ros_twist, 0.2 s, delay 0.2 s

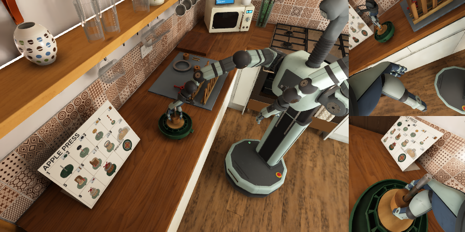R 720 -219 94, 12 33 -94, 93 -38 -2, 44, tips 13 8 105, 20 64 105, 5 66 105, -8 36 47. L 304 54 161, -40 5 -92, -80 47 37, 81, tips 13 10 103, 18 -89 104, 3 -89 105, -11 -90 102. Base. Camera 1044 438 941, -29 -59 -75, -89 45 -1

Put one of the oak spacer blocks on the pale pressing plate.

right_twist: {linear: {x: 0.000, y: 0.000, z: -0.004}, angular: {x: 0.00, y: 0.00, z: 0.00}}
right_gripper: {position: 0.029}
right_thumb: {thumb_x: 0.000, thumb_y: 0.000, thumb_z: 0.000}
right_index: {index_x: 0.000, index_y: 0.000, index_z: 0.000}
right_middle: {middle_x: 0.000, middle_y: 0.000, middle_z: 0.000}
right_ring: {ring_x: 0.000, ring_y: 0.000, ring_z: 0.000}
left_twist: {linear: {x: 0.000, y: 0.000, z: 0.000}, angular: {x: 0.00, y: 0.00, z: 0.00}}
left_gripper: {position: 0.081}
left_thumb: {thumb_x: 0.000, thumb_y: 0.000, thumb_z: 0.000}
left_index: {index_x: 0.000, index_y: 0.000, index_z: 0.000}
left_middle: {middle_x: 0.000, middle_y: 0.000, middle_z: 0.000}
left_ring: {ring_x: 0.000, ring_y: 0.000, ring_z: 0.000}
cmd_vel: {linear: {x: 0.000, y: 0.000}, angular: {z: 0.00}}
